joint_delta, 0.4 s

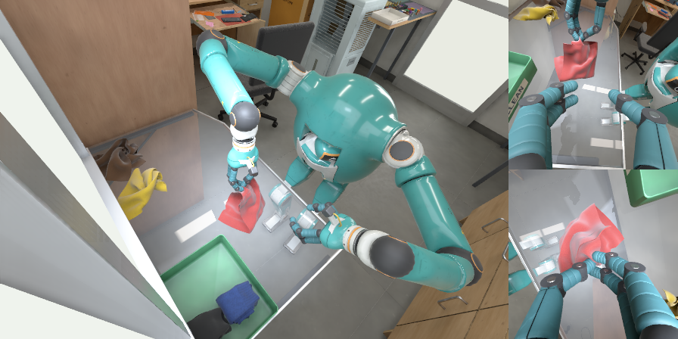R joints 136 60 -91 106 110 -73 92, 490 -52 959, 9 16 -98, 94 -33 3, 0, tips 0 -5 144, 12 6 146, -12 -1 145. L joints 73 72 -17 105 -54 84 -122, 458 152 1011, -13 -77 -62, -98 0 20, 44, tips 0 31 146, 12 -30 146, -12 -30 146. Torso joints 378. Base. Camera 814 227 1574, -50 -38 -78, -71 69 12

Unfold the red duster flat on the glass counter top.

R533532534505519486496500t500520489i500483492m500488493 L500500500500500500500501t500500500i500500500m500500500
